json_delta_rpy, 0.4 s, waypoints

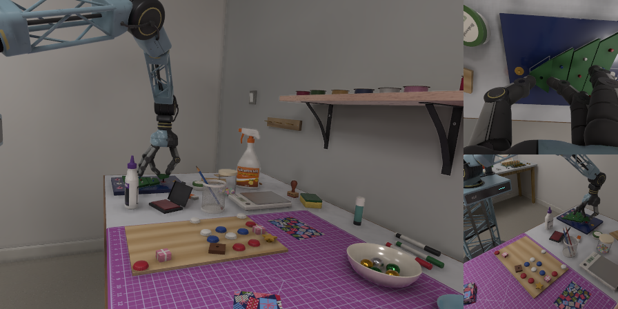R 673 521 68, 0 -1 -100, -100 6 0, 21, tips 0 -22 176, 30 98 175, 0 22 178, -30 94 176. Camera 329 -695 344, 48 86 -15, 88 -48 7

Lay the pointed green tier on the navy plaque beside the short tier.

{"arm": {"position": {"x": 2.8, "y": 0.8, "z": -4.2}, "rotation": {"roll": 0.0, "pitch": 0.0, "yaw": -0.1}, "grip": 0.04, "thumb": {"thumb_x": 0.0, "thumb_y": 10.1, "thumb_z": -3.9}, "index": {"index_x": 0.0, "index_y": -0.2, "index_z": 0.1}, "middle": {"middle_x": 0.0, "middle_y": -16.7, "middle_z": -6.0}, "ring": {"ring_x": 0.0, "ring_y": -0.1, "ring_z": 0.0}}}
